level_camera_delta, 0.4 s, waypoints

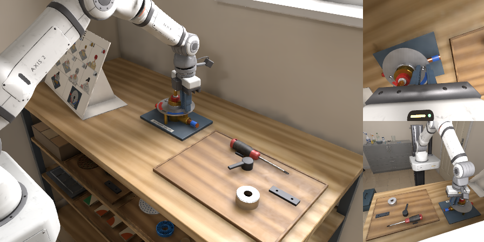R 11 559 1012, 1 100 1, 53 1 -85, 14. Base. Camera 639, 0 52 85, 100 1 0

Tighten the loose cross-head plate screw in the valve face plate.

R500500500500500500486 B500500500
